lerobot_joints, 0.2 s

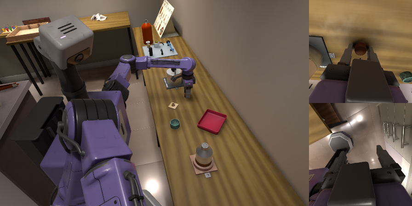R joints 160 -16 -62 108 53 -93 -38, 328 -491 290, 0 0 -100, 0 -100 0, 94. L joints 126 95 49 96 -62 -102 40, 412 554 22, 0 0 -100, 11 -99 0, 47. Torso joints 685. Base. Camera 337 -438 800, -11 76 -65, 99 6 -9
{"right_j1.pos": 160.3, "right_j2.pos": -15.6, "right_j3.pos": -61.7, "right_j4.pos": 107.7, "right_j5.pos": 52.9, "right_j6.pos": -92.6, "right_j7.pos": -38.1, "right_grip.pos": 100, "left_j1.pos": 126.0, "left_j2.pos": 95.3, "left_j3.pos": 48.7, "left_j4.pos": 96.0, "left_j5.pos": -61.7, "left_j6.pos": -102.4, "left_j7.pos": 40.5, "left_grip.pos": 50, "t1.pos": 684.8, "forward.pos": 0.0, "left.pos": 0.0, "turn_left.pos": 0.0}

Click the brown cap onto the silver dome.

{"right_j1.pos": 160.3, "right_j2.pos": -15.6, "right_j3.pos": -61.7, "right_j4.pos": 107.7, "right_j5.pos": 52.9, "right_j6.pos": -92.6, "right_j7.pos": -38.1, "right_grip.pos": 100, "left_j1.pos": 125.9, "left_j2.pos": 95.4, "left_j3.pos": 48.5, "left_j4.pos": 96.1, "left_j5.pos": -62.0, "left_j6.pos": -101.9, "left_j7.pos": 40.3, "left_grip.pos": 50, "t1.pos": 684.8, "forward.pos": 0.0, "left.pos": 0.0, "turn_left.pos": 0.0}
